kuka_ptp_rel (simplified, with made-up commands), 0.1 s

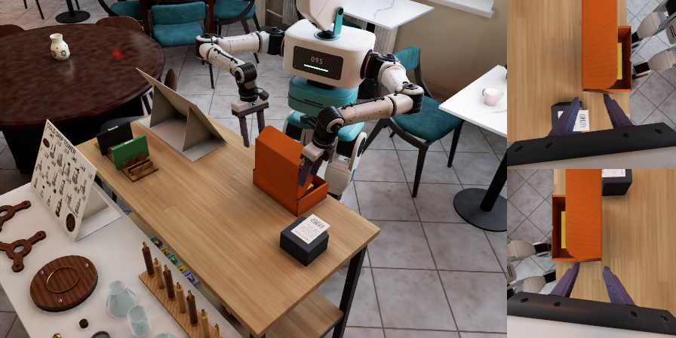R joints 99 34 -90 100 98 -82 3, 477 -83 997, 9 19 -98, 89 -45 -1, 58. L joints 101 32 -98 68 110 -87 -64, 564 174 998, -4 -21 -98, -98 18 0, 58. Torso joints 363. Base. Camera 1595 566 1943, -66 -39 -64, -51 86 1

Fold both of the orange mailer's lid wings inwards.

R: PTP_REL {A1 -0.29, A2 -1.35, A3 0.35, A4 -1.55, A5 0.21, A6 -0.42, A7 -7.58}
R: GRIP(49.7)
L: PTP_REL {A1 -0.38, A2 -0.88, A3 0.61, A4 -0.52, A5 -0.08, A6 -0.61, A7 -6.85}
L: GRIP(50.1)
